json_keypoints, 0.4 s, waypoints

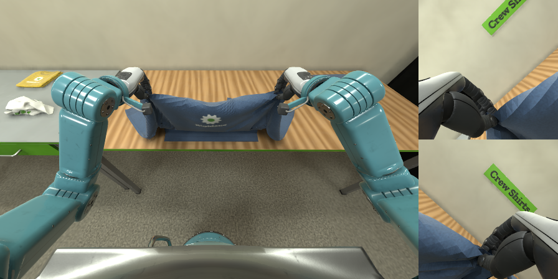R 535 -228 300, 49 -1 -87, 87 -1 49, 0, tips 15 42 122, 20 57 125, 3 56 124. L 538 201 298, 49 0 -87, -87 0 -49, 0, tips 12 -44 122, 20 -55 125, 4 -56 125. Base. Head 0 52. Camera 139 0 568, 62 0 -79, 0 -100 0
{"right": {"points": [476.0, -227.6, 404.1, 526.3, -228.3, 294.7, 543.7, -228.4, 304.6], "thumb": [15.1, 42.2, 122.3], "index": [20.3, 56.9, 125.0], "middle": [3.1, 56.5, 124.5]}, "left": {"points": [479.2, 200.9, 402.7, 529.4, 201.1, 293.2, 546.8, 201.1, 303.0], "thumb": [11.9, -44.3, 122.3], "index": [19.7, -55.3, 125.1], "middle": [4.2, -56.3, 125.3]}, "base": [0.0, 0.0, 0.000], "head": [-0.002, 0.908]}

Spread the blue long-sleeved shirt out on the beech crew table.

{"right": {"points": [475.0, -227.5, 432.7, 525.2, -228.2, 323.2, 542.9, -228.3, 333.2], "thumb": [19.0, 67.0, 109.9], "index": [19.7, 36.7, 115.7], "middle": [4.2, 47.0, 119.6]}, "left": {"points": [478.3, 200.8, 431.3, 528.5, 201.0, 321.9, 545.9, 201.0, 331.7], "thumb": [19.0, -70.2, 109.2], "index": [19.8, -35.4, 115.8], "middle": [4.8, -45.3, 119.9]}, "base": [0.3, 0.0, 0.000]}
